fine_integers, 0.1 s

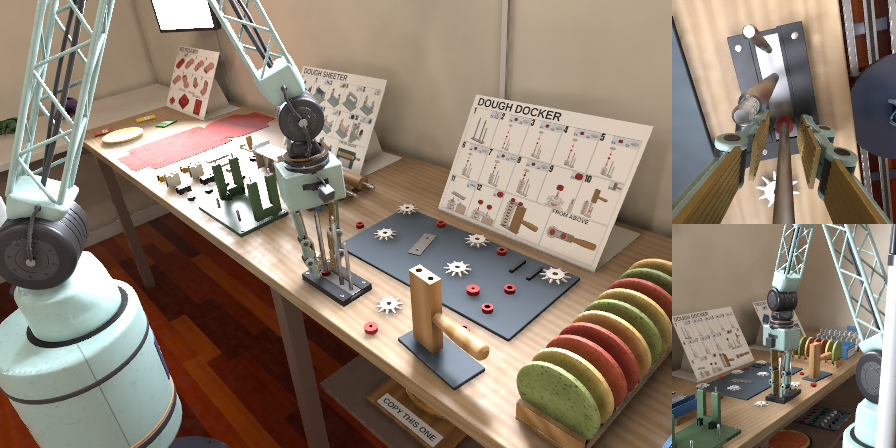R 489 -233 41, 1 0 -100, -94 34 -1, 34. Camera -23 -1017 672, 50 71 -50, 76 -63 -13
48944,-23275,4085,-18011,25668,-33,3378

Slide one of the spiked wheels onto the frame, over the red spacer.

48929,-23271,4111,-18012,25667,-33,3385
